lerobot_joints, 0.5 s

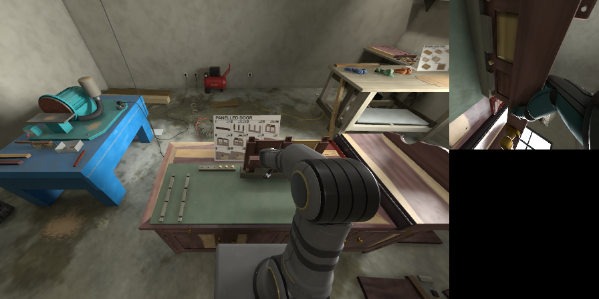R joints -7 11 -6 125 87 -40 -127, 478 -139 273, -4 -83 -56, 99 3 -12, 18, tips 16 24 105, 19 55 103, 3 54 103. Torso joints 582. Base. Head 0 45. Camera 21 159 806, 71 0 -71, 0 -100 0
{"j1.pos": -6.9, "j2.pos": 11.0, "j3.pos": -6.2, "j4.pos": 125.4, "j5.pos": 86.8, "j6.pos": -39.6, "j7.pos": -127.1, "grip.pos": 22, "thumb_x.pos": 16.1, "thumb_y.pos": 23.8, "thumb_z.pos": 105.2, "index_x.pos": 18.9, "index_y.pos": 55.3, "index_z.pos": 103.3, "middle_x.pos": 2.9, "middle_y.pos": 53.7, "middle_z.pos": 103.2, "t1.pos": 581.6, "forward.pos": 0.0, "left.pos": 0.0, "turn_left.pos": 0.0, "pan.pos": 0.1, "tilt.pos": 45.0}

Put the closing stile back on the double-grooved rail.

{"j1.pos": -5.2, "j2.pos": 14.3, "j3.pos": -4.6, "j4.pos": 102.0, "j5.pos": 109.4, "j6.pos": -43.3, "j7.pos": -157.2, "grip.pos": 4, "thumb_x.pos": 13.8, "thumb_y.pos": 44.9, "thumb_z.pos": 98.7, "index_x.pos": 18.0, "index_y.pos": 44.7, "index_z.pos": 99.6, "middle_x.pos": 3.4, "middle_y.pos": 44.8, "middle_z.pos": 99.0, "t1.pos": 581.7, "forward.pos": 0.0, "left.pos": 0.0, "turn_left.pos": 0.0, "pan.pos": 0.1, "tilt.pos": 45.0}
